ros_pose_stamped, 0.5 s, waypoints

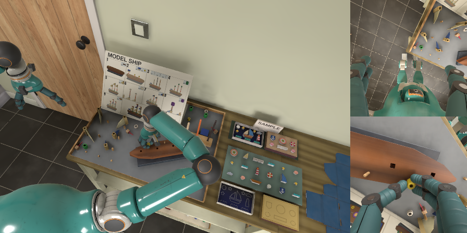R 380 -350 903, -4 6 -100, -43 90 7, 5, tips 0 -10 145, 12 11 146, -12 13 146. L 438 45 1148, 0 0 -100, 0 -100 0, 126, tips 0 75 145, 12 -74 147, -12 -74 147. Base. Camera -85 -364 1839, 55 -11 -83, -7 -99 8
right_pose: {position: {x: 0.3803, y: -0.3496, z: 0.9031}, orientation: {x: 0.220, y: -0.975, z: -0.035, w: 0.012}}
right_gripper: {position: 0.0055}
right_thumb: {thumb_x: 0.0000, thumb_y: -0.0104, thumb_z: 0.1451}
right_index: {index_x: 0.0115, index_y: 0.0114, index_z: 0.1458}
right_middle: {middle_x: -0.0115, middle_y: 0.0129, middle_z: 0.1461}
left_pose: {position: {x: 0.4375, y: 0.0452, z: 1.1480}, orientation: {x: 1.000, y: 0.001, z: 0.001, w: 0.001}}
left_gripper: {position: 0.1261}
left_thumb: {thumb_x: 0.0000, thumb_y: 0.0751, thumb_z: 0.1454}
left_index: {index_x: 0.0115, index_y: -0.0740, index_z: 0.1466}
left_middle: {middle_x: -0.0115, middle_y: -0.0740, middle_z: 0.1466}
base: {forward: 0.0000, left: 0.0000, turn_left: 0.000}

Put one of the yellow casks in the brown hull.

right_pose: {position: {x: 0.3804, y: -0.3497, z: 0.9024}, orientation: {x: 0.220, y: -0.975, z: -0.035, w: 0.012}}
right_gripper: {position: 0.0166}
right_thumb: {thumb_x: 0.0000, thumb_y: -0.0174, thumb_z: 0.1454}
right_index: {index_x: 0.0115, index_y: 0.0182, index_z: 0.1462}
right_middle: {middle_x: -0.0115, middle_y: 0.0199, middle_z: 0.1465}
left_pose: {position: {x: 0.4376, y: 0.0451, z: 1.1480}, orientation: {x: 1.000, y: 0.001, z: 0.001, w: 0.001}}
base: {forward: -0.0001, left: 0.0001, turn_left: 0.000}
